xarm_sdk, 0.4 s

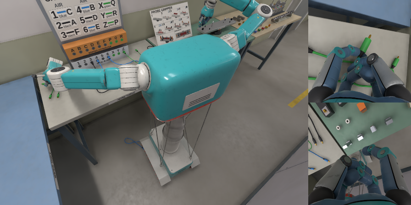R 401 -404 1118, 19 7 -98, -92 -33 -20, 0, tips 0 17 96, 15 0 123, 0 -16 69, -15 0 123. L 547 711 881, 31 56 -77, 38 67 64, 0, tips 0 -17 96, 8 0 121, 0 16 70, -7 0 121. Base. Camera -424 404 1597, 55 -29 -78, -45 -89 1
right.set_servo_cartesian([400.7, -404.3, 1117.7, -168.4, 0.1, -70.3])
right.set_gripper_position(0)
right.move_thumb(0.0, 17.2, 96.2)
right.move_index(15.4, 0.0, 123.0)
right.move_middle(0.0, -16.0, 68.9)
right.move_ring(-15.4, 0.0, 123.0)
left.set_servo_cartesian([547.5, 711.5, 880.5, 140.3, -0.2, 150.4])
left.set_gripper_position(0)
left.move_thumb(0.0, -17.2, 96.1)
left.move_index(7.8, 0.0, 121.1)
left.move_middle(0.0, 15.7, 69.6)
left.move_ring(-7.5, 0.0, 121.0)
base.move(0.0, 0.0, 0.0)

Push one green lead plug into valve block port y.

right.set_servo_cartesian([400.5, -404.4, 1117.7, -168.3, 0.1, -70.3])
right.move_thumb(0.0, 23.4, 84.5)
right.move_index(15.3, 0.0, 123.0)
right.move_middle(0.0, -16.9, 76.7)
right.move_ring(-15.3, 0.0, 123.0)
left.set_servo_cartesian([574.2, 679.1, 963.1, 136.2, 0.1, 154.4])
left.move_thumb(0.0, -23.8, 84.8)
left.move_index(-4.9, 0.0, 113.0)
left.move_middle(0.0, 16.6, 75.9)
left.move_ring(5.2, 0.0, 113.0)
